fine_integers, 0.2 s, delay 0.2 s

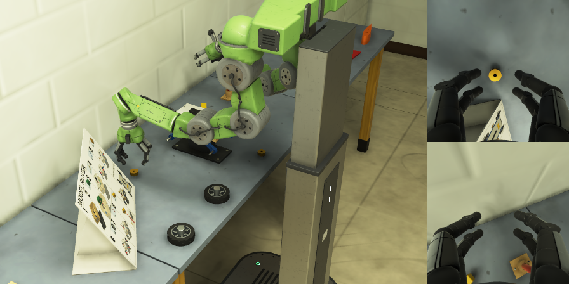R 614 -470 185, 71 -29 -64, -38 -93 0, 57, tips 18 -36 146, 18 36 147, -18 37 147, -18 -37 146. L 507 206 70, 0 -9 -100, -91 -40 4, 58, tips 18 37 146, 18 -37 146, -18 -37 147, -18 37 146. Base. Camera -684 1652 1293, 43 -73 -53, -86 -51 0
61413,-47020,18451,26534,-5174,12462,5692,1843,-3647,14624,1842,3645,14681,-1842,3723,14695,-1842,-3655,14623,50726,20595,7041,25712,-16742,713,5824,1798,3695,14613,1842,-3730,14647,-1842,-3659,14671,-1842,3667,14605,0,0,0

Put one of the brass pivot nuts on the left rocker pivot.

61397,-47028,18462,26534,-5168,12461,5691,1843,-3612,14627,1842,3642,14686,-1842,3718,14701,-1842,-3607,14627,51033,21015,5354,27105,-15761,-2,5807,1798,3710,14615,1842,-3723,14653,-1842,-3640,14676,-1842,3660,14609,6,9,4
